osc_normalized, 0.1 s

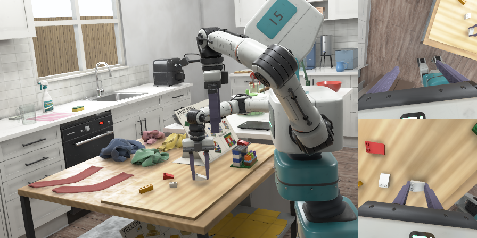R 428 -261 45, -1 0 -100, -100 -9 1, 47. L 325 181 371, 0 0 -100, 0 -100 0, 128. Base. Camera 259 1450 657, 14 -97 -20, -99 -12 -8

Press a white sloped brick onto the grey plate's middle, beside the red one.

[-0.044, -0.060, 0.044, 0.000, -0.007, -0.028, 0.44, 0.000, 0.000, 0.000, 0.000, 0.000, 0.000, -1.00, 0.000, 0.000, 0.000]
